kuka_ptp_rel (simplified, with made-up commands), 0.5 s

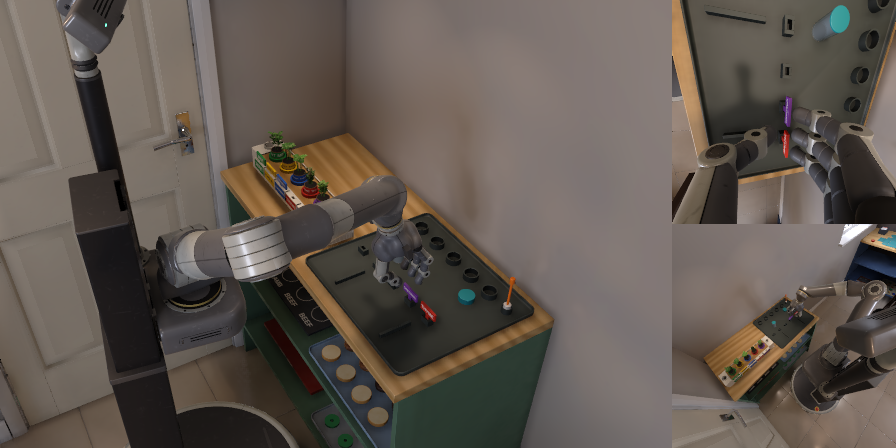R joints 80 53 90 122 -84 67 12, 552 -86 127, 27 5 -96, 95 16 27, 19, tips 0 -22 176, 30 20 178, 0 20 178, -30 20 178. Torso joints 741. Base. Camera -47 -1231 1309, 27 73 -62, 94 -35 0

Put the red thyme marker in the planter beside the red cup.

PTP_REL {A1 -2.99, A2 4.31, A3 -7.25, A4 -8.83, A5 -1.49, A6 0.91, A7 -8.40}
GRIP(18.6)
SET_torso({t1 -1.4})
